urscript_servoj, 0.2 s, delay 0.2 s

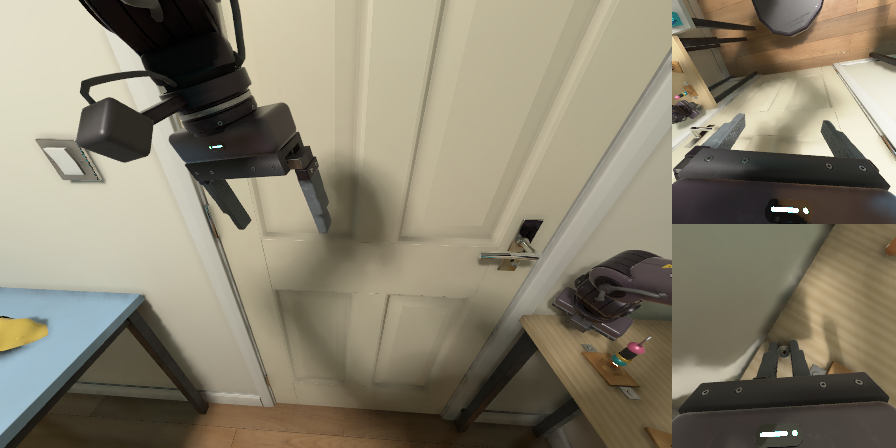R joints -14 114 -23 93 -43 -9 -14, 410 -680 20, 21 -49 -85, -92 -40 0, 17. L joints 161 25 -109 99 -71 61 148, 388 24 406, 13 -25 -96, 44 88 -17, 110. Torso joints 597. Base. Camera 143 -15 549, 84 -11 -53, -13 -99 0
servoj([-0.2365, 1.9959, -0.3974, 1.6232, -0.7560, -0.1636, -0.2457]) # right
rq_move(216) # right
servoj([2.8054, 0.4346, -1.9067, 1.7226, -1.2440, 1.0675, 2.5749]) # left
rq_move(0) # left
set_torso([0.597])
set_base([0.000, 0.000, 0.0000])

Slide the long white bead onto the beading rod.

servoj([-0.0147, 2.1449, -0.5130, 1.7189, -0.8397, -0.0533, -0.2046]) # right
rq_move(225) # right
servoj([2.8059, 0.4356, -1.9062, 1.7237, -1.2442, 1.0675, 2.5753]) # left
